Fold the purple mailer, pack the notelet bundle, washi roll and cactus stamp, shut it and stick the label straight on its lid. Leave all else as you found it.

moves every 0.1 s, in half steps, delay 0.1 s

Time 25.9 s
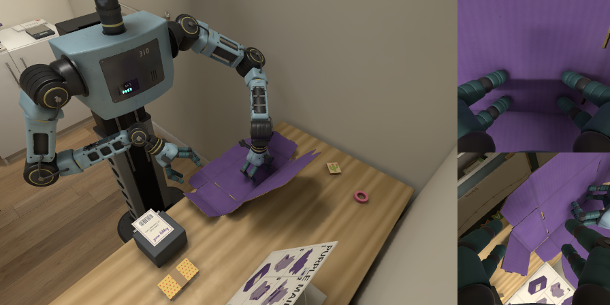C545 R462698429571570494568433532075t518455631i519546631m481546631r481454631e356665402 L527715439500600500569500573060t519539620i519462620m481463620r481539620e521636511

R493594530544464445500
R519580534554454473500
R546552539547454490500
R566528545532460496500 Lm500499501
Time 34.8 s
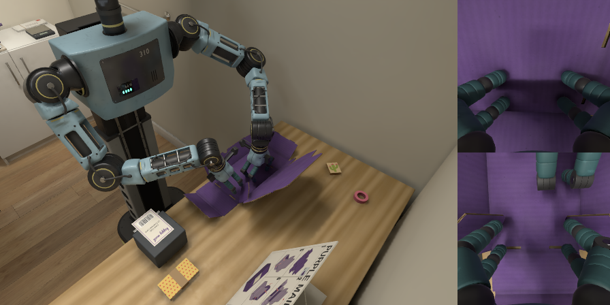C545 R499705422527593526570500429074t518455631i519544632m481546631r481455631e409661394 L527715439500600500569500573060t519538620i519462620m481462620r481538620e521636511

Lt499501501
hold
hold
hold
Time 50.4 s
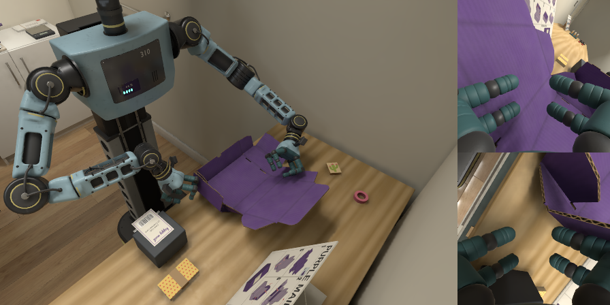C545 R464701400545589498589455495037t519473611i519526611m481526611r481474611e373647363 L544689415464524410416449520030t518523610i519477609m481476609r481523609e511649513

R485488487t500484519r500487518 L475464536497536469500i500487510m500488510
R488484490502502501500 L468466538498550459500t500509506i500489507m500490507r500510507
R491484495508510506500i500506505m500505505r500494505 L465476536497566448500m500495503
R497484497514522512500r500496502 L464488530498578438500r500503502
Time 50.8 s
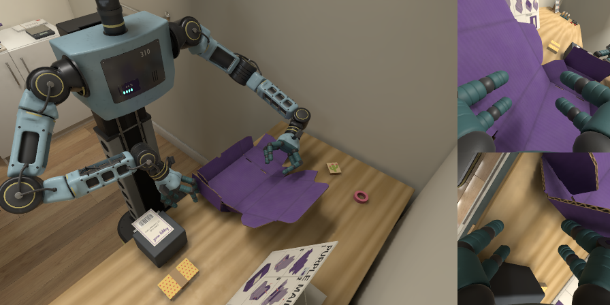C545 R462699398545589498589455494069t519456631i519541630m481541630r481459630e371645362 L540685421451531418414465538057t519537619i519464619m481464619r481536619e513646516

R499484502523536519500 L465494526497588429500
R502482504531548526500 L464496522496596424500
R502482507538560532500 L463496519497600419500e532460459
R504482508543568536500e549516510 L462498517496600418500e528462466
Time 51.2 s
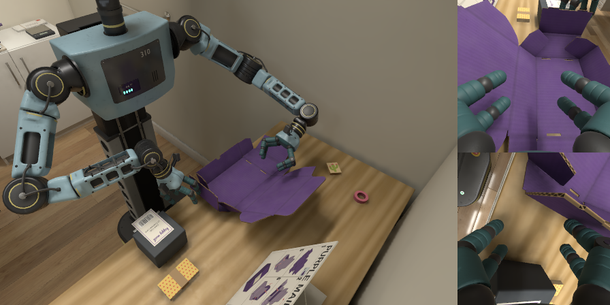C545 R462696398535594502590467471072t519456631i519545631m481544631r481456631e374646363 L534684425434552445434497575060t519538620i519462620m481463620r481538620e518641510

R505486510543568536500 L463500516496596421500e522466480
R505488510540562533500 L460504516498594422500
R504492508528542523500 L456510515497598419500
L452520514497604414500
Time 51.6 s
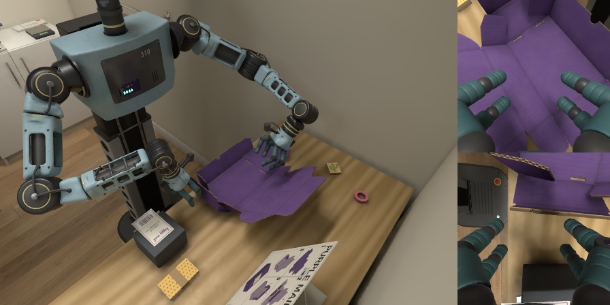C545 R463694400519597514576495435072t519456631i519545631m481544631r481456631e381649364 L529686428444580478486517597060t519538620i519462620m481463620r481538620e521636507

L447532513497608411500
R497498500 L447542510495606412500
L455552507497588426500
L463560503497566448500
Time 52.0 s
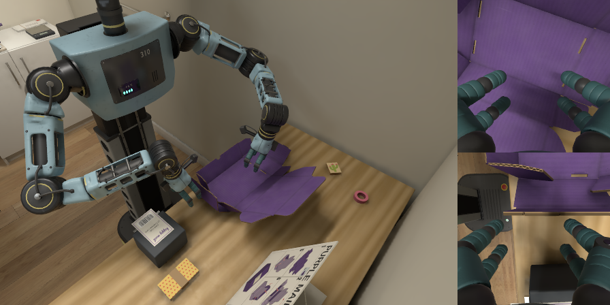C545 R463694400516597517572500431072t519456631i519545631m481544631r481456631e382649365 L522692431482598499550510586060t519538620i519462620m481463620r481538620e522634508

L475576502499538470500
L482588500499518486500
L489588501500506494500
L494578500
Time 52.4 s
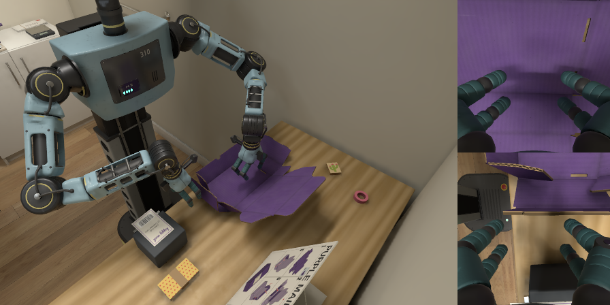C545 R463694400516597517572500431072t519456631i519545631m481544631r481456631e382649365 L518704431500600500569500572060t519538620i519462620m481463620r481538620e521637507

L496562502
L497550503
L499538502
L499526502
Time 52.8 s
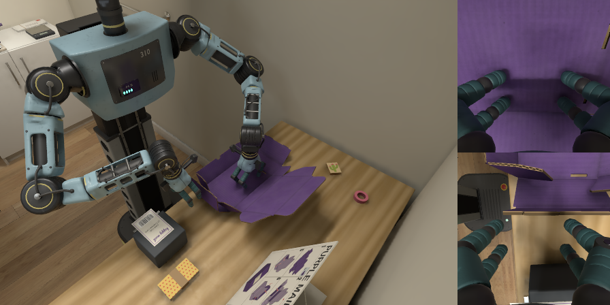C545 R463694400516597517572500431072t519456631i519545631m481544631r481456631e382649365 L518715431500600500569500572060t519538620i519462620m481463620r481538620e518641505

L499520502
Lt500500501i500500501m500499501
Lm500498501
hold
Lr500499500
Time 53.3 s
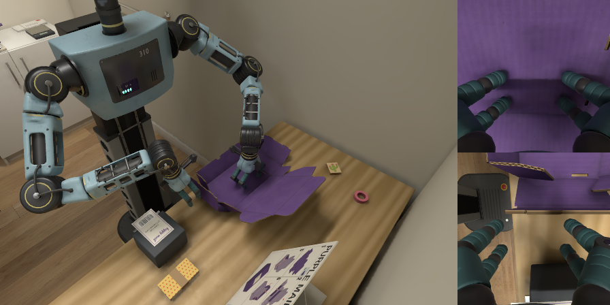C545 R463694400517597517572500431072t519456631i519545631m481544631r481456631e383649365 L518715431501600500569499572060t519538619i519462619m481463619r481539620e518641505

Li500499502r500499501
hold
Lm500497502r500498501
R504500498 Lt500500502
Li500499503
Lm500496502
R503500500
Li500498502
Lr500497500
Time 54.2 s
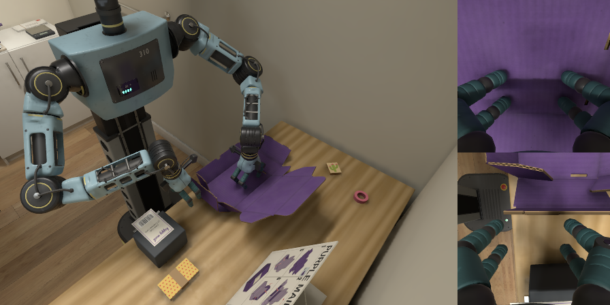C545 R463694400517597517572500431072t519456631i519545631m481544631r481456631e383649365 L518715431500600500569500572059t519538620i519463620m481463620r481539620e518641505

Lm500495501
R505500504
R512500510
R519502521500502500500t500498500i500501500m500502500r500499500 Lt500500501
R522502529500504500500 Lm500494501
R519502540495508496500
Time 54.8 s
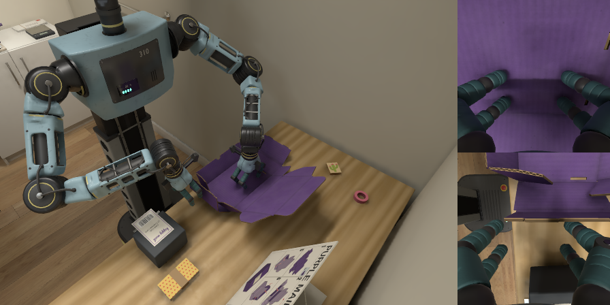C545 R464694401517597517572500431073t519456631i519545631m481544631r481456631e385650366 L518715431500600500569500572059t519538620i519462620m481463620r481538620e518641505

R510502547489512491500r500499500
R499502557482516487500 Li500498502
R494502560474520484500
R497504563464528483500 Lr500499500
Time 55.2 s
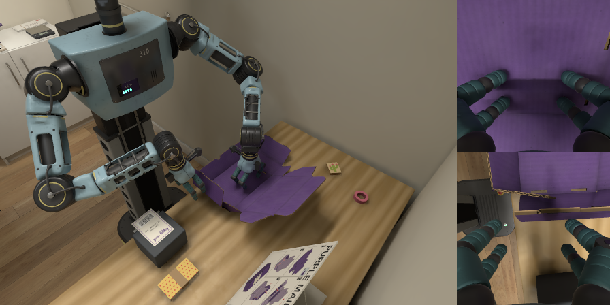C545 R466694408521597511568494427076t519454631i519546631m481545631r481455631e387653369 L518715431500600500569500572059t519538620i519462620m481462620r481538620e518641505

R507510563455538483500 Li500497502
R519510552455538483500
R525506532465528486500
R533502504476514491500i500498500
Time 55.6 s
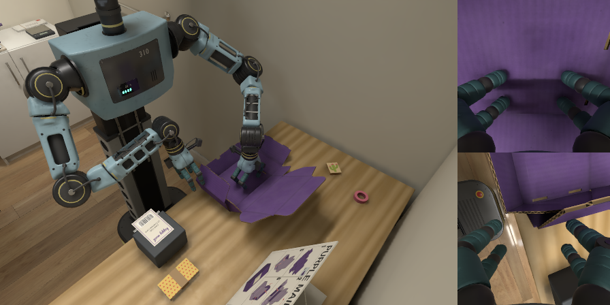C545 R467696417529595485552471420077t519454631i519547631m481546631r481455631e394658377 L518715431500600500569500572059t519538620i519462620m481462620r481538620e518641505

R541500479488504495500 Lt500500501
R544500469492490494500t500502500i500497500m500497500r500504500
R542498475492472491500t500507500i500491500m500490500r500510500e506478471 Lm500496501
R535498490489448483500t500512500i500484500m500483500r500517500e492472457
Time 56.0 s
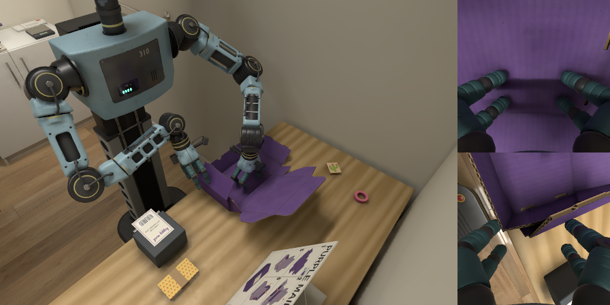C545 R473696416532591474546461420076t519454631i519545631m481545631r481455631e399659380 L518715431500600500569500572059t519538620i519462620m481461620r481537620e518641505

R531496503485426474500t500513500i500481499m500481499r500519499e477464444 Lr500500501
R527496512483410470500t500508500i500489500m500490499r500510499e465460436 Lm500497501
R524496518482404469500t500502500i500499500m500501499r500499498e460456435
R518496515483416473500t500500499i500504500m500507499r500493498
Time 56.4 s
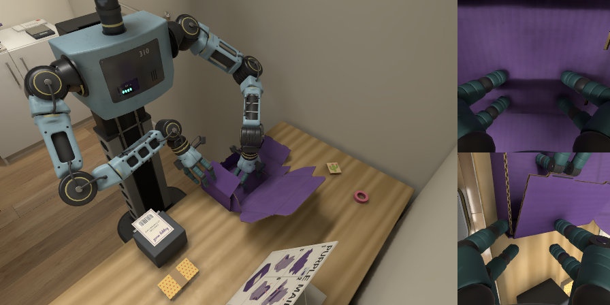C545 R478695416551584482565449444052t518463631i519531631m481528631r481473631e396654373 L518715431500600500569500572059t519538620i519462620m481461620r481537620e518641505

R511498509488440480500m500506500 Lt500500501
R503498503493464486500r500497499 Lr500501500
R497500497498480493500i500501500m500502499r500498499
R497500495t500499500i500502500m500503499r500497499
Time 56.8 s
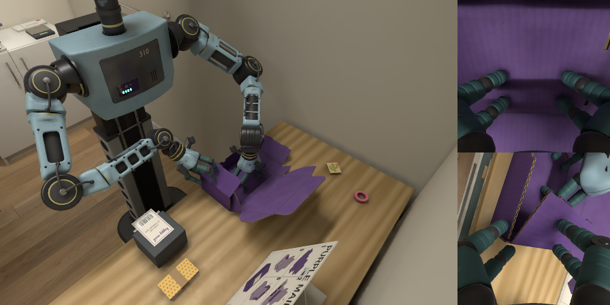C545 R481694418565576498573437475057t518462630i519535631m481534630r481467629e391648365 L518715431500600500569500572059t519538620i519462620m481461620r481538620e518641505

Ri500503500m500504499r500496499 Lm500498500
Rt500498500i500503500m500504500
Ri500504500m500503500r500497500 Li500496501
Rt500498499m500503500r500497500
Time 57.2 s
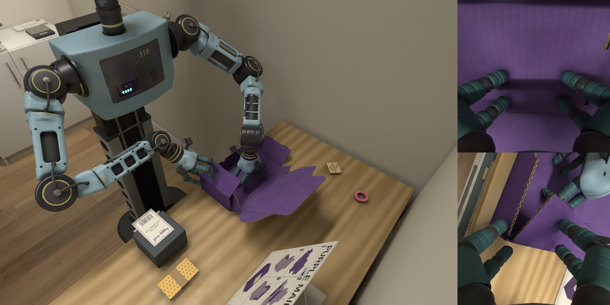C545 R480694418566575500573435479061t519461630i519537631m481537629r481463628e390647364 L518715431500600500569500572059t519538620i519462620m481461620r481538620e518641505

Ri500503500
Rm500502500r500498500 Li500496502m500499501
Rt500499500i500502500m500502500r500498500
Ri500502500
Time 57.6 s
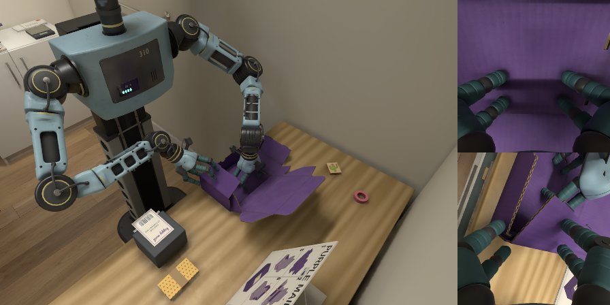C545 R480694418566575500573435478066t519458629i519540631m481540630r481461628e390647364 L518715431500600500569500572059t519538620i519462620m481461620r481538620e518641505

R503502500m500502500
Rr500499500
Lm500500501
Ri500501500
Rr500499500
R501502498
Li500495502
L503516503
L505512504m500501501
L506500505500502500500r500501500
L508486506
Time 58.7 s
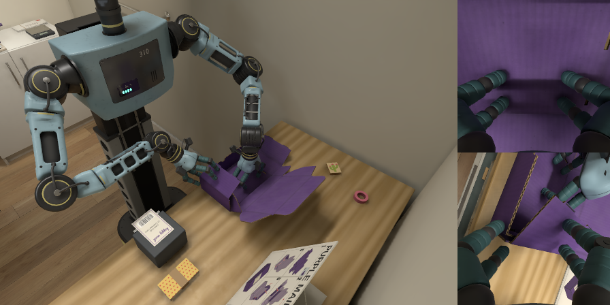C545 R480694418566575500573435478069t519458630i519542631m481542630r481459628e390647364 L518715431500600500569500572059t519538620i519462620m481461620r481538620e518641505

L506466505e512480507
L505444504t500493494i500509494m500510493r500492494
R497500503498500499500 L511420509t500489490i500515490m500512490
L524408515t500493494i500513490m500506494r500492494
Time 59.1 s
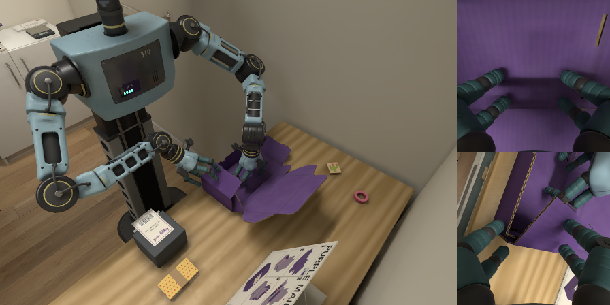C545 R481694417566575500573436478070t519457630i519543631m481542630r481459628e389647364 L519711432500600500570500571060t519536620i519460621m481464620r481537619e519639506

L542408522502496501500t500496496i500506495m500504496r500494496
L555418525500490506500t500498498i500503497m500502497r500496496
L564432530501472517500t500497499i500504499m500505498r500496499
L568442534502452528500t500492496i500512494m500512494r500488494
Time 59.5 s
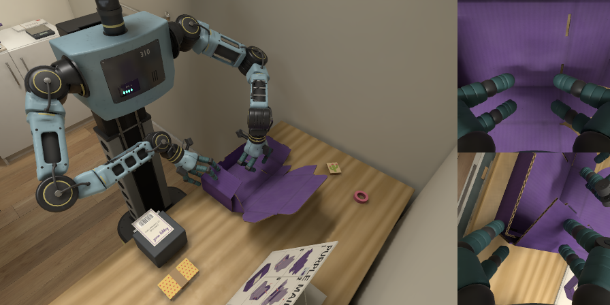C545 R480694418566575500573435479070t519457630i519543631m481542630r481459628e389647364 L525696434500600500569500573038t519527612i519473612m481472612r481528612e522633510

L573452535505428544500t500498499i500503499m500503499r500497499
L573458535506408555500t500496497i500506497m500506497r500493496
L574464533506390565500t500504501i500494502m500494502r500505501
L571468531506382570500
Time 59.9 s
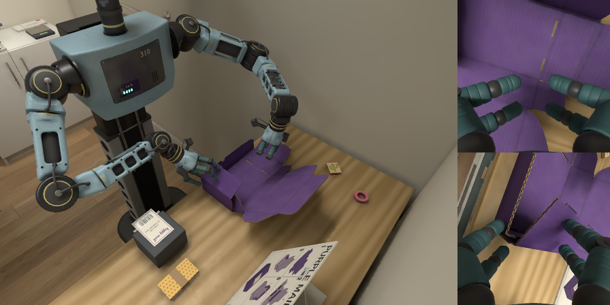C545 R480694418566575500573435479070t519457630i519543631m481542630r481459628e389647364 L536688440480598498539510592027t519523610i519479609m481479609r481521609e524629513

L567476525506380570500
L561482520507386569500r500503501
L555490510505396562500
L550496500505404556500e498508490
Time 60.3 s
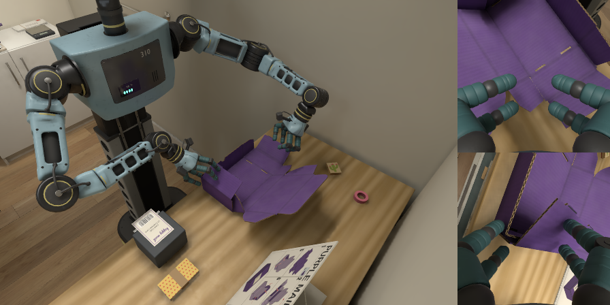C545 R480694418566575500573435479070t519457630i519543631m481542630r481459628e389648364 L547683444450584478470508595035t519526611i519474611m481474611r481526610e523630513

L546506489505402556500e495512493
L547514482507396560500
L546524476507386566500
L547532472506382568500
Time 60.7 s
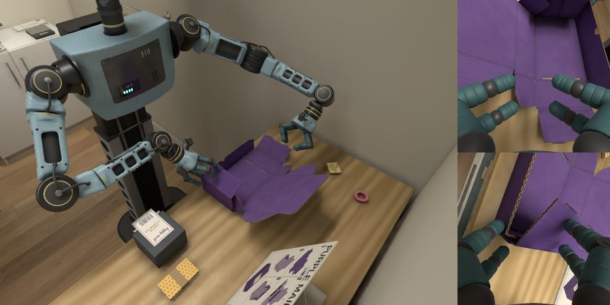C545 R480694418566575500573435479070t519457630i519543631m481542630r481459628e389647364 L555683442445567450425487565036t519526611i519474611m481474611r481526611e523632512

L547538469506386565500
L547540466505398559500
L542542465504422545500
L537542463502446528500
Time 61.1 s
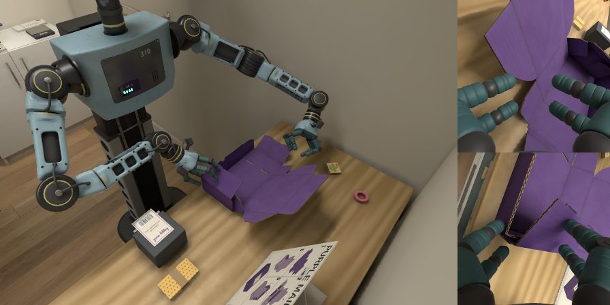C545 R480694418566575500573435479070t519457630i519543631m481542630r481459628e389647364 L563689436464552423412453510036t519526611i519474611m481474611r481526611e519637515

L525540461501470514500
L514534465
L503522474
hold
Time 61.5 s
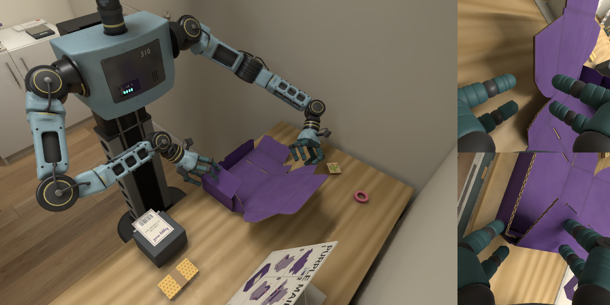C545 R480694418566575500573435479070t519457630i519543631m481542630r481459628e389647364 L569695431476549416420441489036t519526611i519474611m481474611r481526611e518641509

hold
hold
hold
L488500490498500499500t500499499i500502499m500502499r500498499
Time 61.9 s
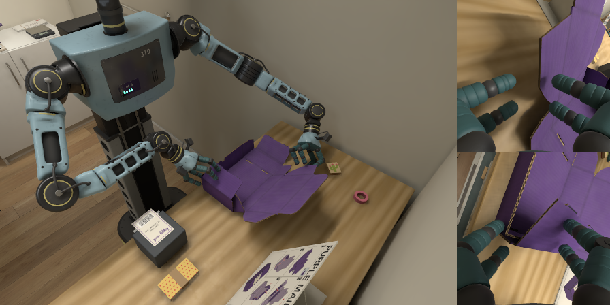C545 R480694418566575500573435479070t519457630i519544631m481542630r481459628e389647364 L569697429476549416419442489036t519526611i519474611m481474611r481526611e518641506

L478498479497500500500t500496498i500506497m500506497r500494497
L464498465493500502500i500503498m500503498r500497498
L457496458492502504500t500496499i500504499m500503499r500496499e493510502
L455494460492506506500t500498499i500503499m500503499r500497499
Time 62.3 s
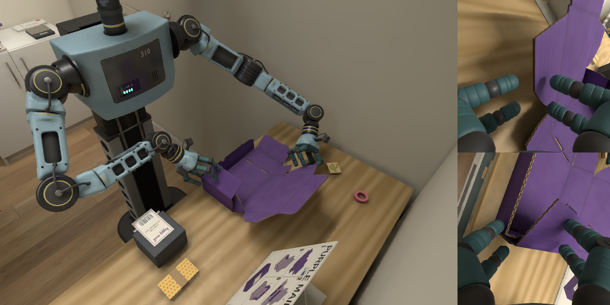C545 R480694418566575500573435479070t519457630i519544631m481542630r481459628e389647364 L567697426476548415420442489029t519523609i519478609m481477609r481523609e517642507

L460494467491510508500t500495497i500509496m500509496r500491496
L471492478t500496500i500504500m500505500r500496500
L482494490t500496501i500504501m500504501r500496501
L489492501497502500500t500497502i500503502m500503502r500497502
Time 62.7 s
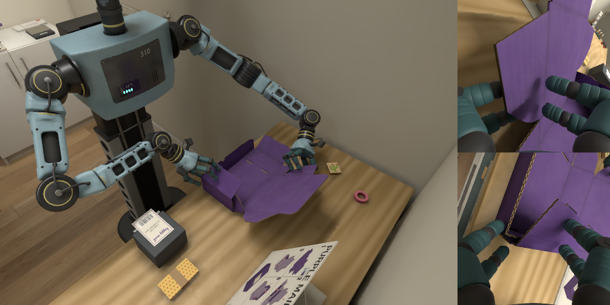C545 R480694418566575500573435479070t519457630i519544631m481542630r481459628e389647364 L560696420471543414421438495019t519518607i519483607m481483607r481517607e516643506

L490490505t500496501i500504501m500504501r500496501
L492488506497502500500t500495501i500504501m500505501r500496501
L492488506t500495500i500505500m500505500r500495500
L493490505497502500500t500495500i500505500m500505500r500495500
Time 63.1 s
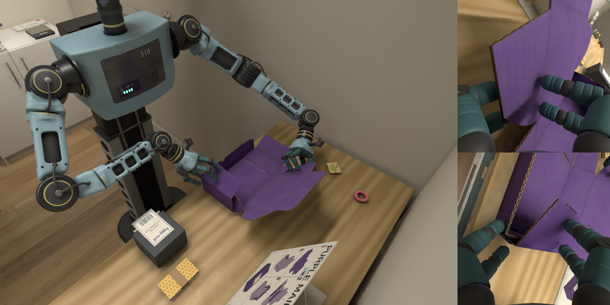C545 R480694418566575500573435479070t519457630i519544631m481542630r481459628e389647364 L559695421470542414422438497011t519514609i519487609m481487609r481513609e516643507

L493492505t500499500i500505500m500500499r500495500
R500500500 Li500505500m500500499r500495500
R504500498 L495496503497500497500i500499500r500495500
R508500499500498497500 L489490507489502491500t500495496i500505495m500508495r500495496
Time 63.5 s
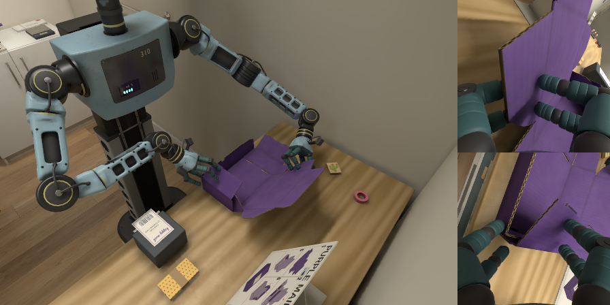C545 R481694418566575500573435479070t519457630i519544631m481542630r481459628e389647364 L559694421470541414422438498004t519511610i519492610m481488610r481508609e516643509

R513498498 L483484511477506483500t500491493i500511490m500514490r500490491
R511498499500496497500 L472476521464512475500t500489491i500516485m500518485r500486486
R510498501 L466472529453514466500t500492494i500514488m500515488
R505498504497496497500 L459472533450516460500i500513490m500513490
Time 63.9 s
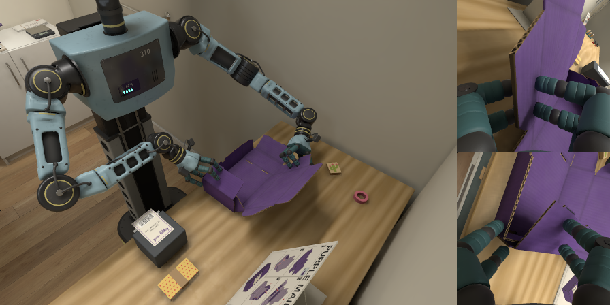C545 R482694417567574501573434480070t519457630i519543631m481542630r481459628e390647364 L557691423470534411418444506000t519507606i519493607m481492607r481506608e514645512

R503498505496496499500 L455474538448514456500
R502498507492496501500 L451478540451510453500m500512491
R502498507489496501500 L450482541452506452500e459524546
R502498507489496501500 L448488540452502452500e454528539
